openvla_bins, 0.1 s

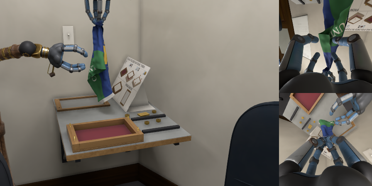R -217 -377 1460, -1 96 29, -35 -27 90, 0, tips 0 -5 179, 13 4 180, 3 12 177, -12 1 180. L -302 -175 1492, 95 17 25, -30 49 82, 70, tips 0 45 179, 45 0 179, 0 -45 179, -44 0 179. Base. Camera 587, 1 -96 -29

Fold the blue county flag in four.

128 128 128 128 128 128 0 128 128 128 128 128 128 128 128 128 128 128 128 128 128 128 129 129 127 91 128 128 128 128 128 128 128 128 128 128 128 128 128 128 128
